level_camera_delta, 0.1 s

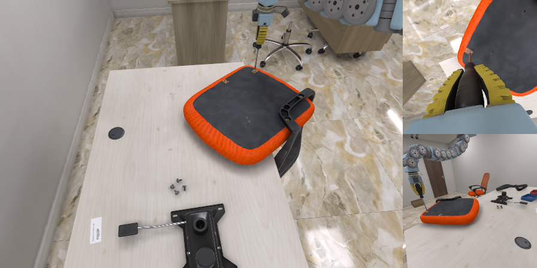R 248 610 1019, 0 100 0, -1 0 -100, 18. Base. Camera 854, -1 78 63, 100 2 0

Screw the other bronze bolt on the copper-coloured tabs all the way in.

R501500500500445500487 B500500500
